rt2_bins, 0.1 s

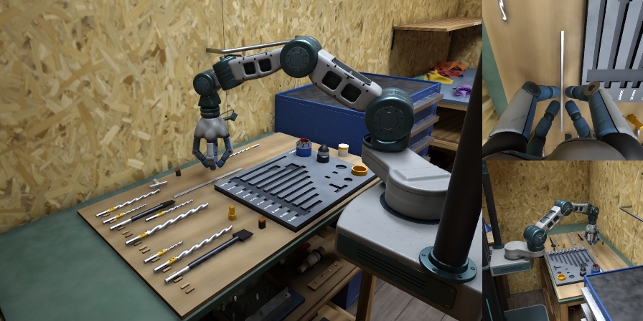R 655 112 80, 0 0 -100, -70 71 0, 21, tips 0 -20 157, 20 0 157, 0 20 157, -20 0 157. Base. Camera -178 757 567, 67 -62 -42, -69 -73 -3

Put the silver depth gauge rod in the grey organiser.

0 128 131 127 128 128 128 221 128 128 128 128 128 128 128 128 128 128 128 128 128 128 128
